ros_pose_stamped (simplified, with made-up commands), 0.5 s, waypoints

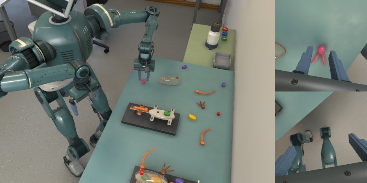R 328 -144 169, 0 0 -100, 0 -100 0, 110. L 315 267 42, -1 -1 -100, -83 -56 1, 34. Base. Camera 997 -569 1014, -46 53 -71, 75 66 1
right_pose: {position: {x: 0.3285, y: -0.1436, z: 0.1686}, orientation: {x: 1.000, y: 0.000, z: -0.002, w: 0.001}}
right_gripper: {position: 0.1100}
left_pose: {position: {x: 0.3153, y: 0.2667, z: 0.0424}, orientation: {x: 0.884, y: -0.467, z: 0.001, w: 0.007}}
left_gripper: {position: 0.0339}
base: {forward: 0.0000, left: 0.0000, turn_left: 0.000}

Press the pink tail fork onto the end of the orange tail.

right_pose: {position: {x: 0.3287, y: -0.1438, z: 0.1684}, orientation: {x: 1.000, y: 0.000, z: -0.002, w: 0.002}}
left_pose: {position: {x: 0.3109, y: 0.2700, z: 0.0271}, orientation: {x: 0.893, y: -0.449, z: -0.001, w: 0.002}}
base: {forward: 0.0001, left: 0.0000, turn_left: 0.000}
